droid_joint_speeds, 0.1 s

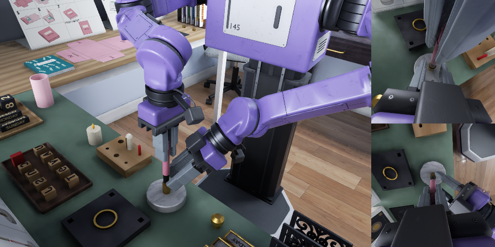R joints 83 2 98 62 -62 -114 -169, 556 43 134, 0 0 -100, -100 8 0, 14. L joints 95 41 57 111 -144 -33 81, 545 53 59, 57 -48 -67, -64 -77 0, 32. Torso joints 696. Base. Camera 925 370 528, -67 -50 -55, -61 79 3

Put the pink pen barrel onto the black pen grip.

[0.00, 0.00, 0.00, 0.00, 0.00, 0.00, 0.00, 1.00, 0.00, 0.00, 0.00, 0.00, 0.00, 0.00, 0.00, 1.00, 0.000, 0.000, 0.000, 0.00]
